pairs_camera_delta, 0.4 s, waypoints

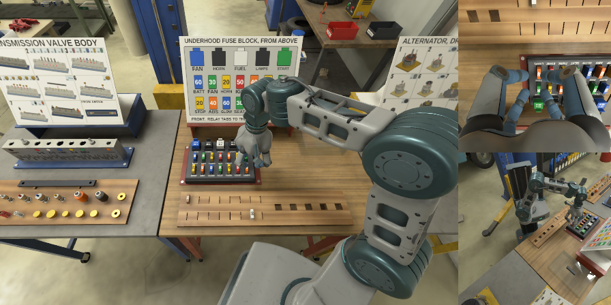R 74 21 664, 1 58 82, -70 -58 41, 39, tips 0 -29 157, 28 0 157, 0 29 157, -28 0 157. Base. Head 29 54. Camera 676, 0 -58 -81

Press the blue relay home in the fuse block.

position x=+65 y=-28 z=-19 rotation rx=-0.2 ry=+0.2 rz=+0.0 grip=+1 thumb thumb_x=+0 thumb_y=-1 thumb_z=+0 index index_x=+1 index_y=+0 index_z=+0 middle middle_x=+0 middle_y=+1 middle_z=+0 ring ring_x=-1 ring_y=+0 ring_z=+0
